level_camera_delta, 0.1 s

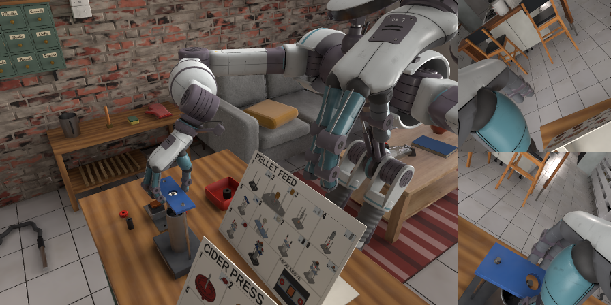R -174 553 738, 0 100 -2, -84 -1 -54, 51, tips 21 20 153, 33 91 154, 9 91 154. L 151 217 369, 0 100 0, 76 0 65, 119, tips 21 14 152, 30 -130 154, 6 -130 154. Base. Camera 793, -2 51 86, 100 3 0

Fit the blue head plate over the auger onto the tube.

R500506500500500500485t501520497i499492499m500490497 L499500499 B500500500
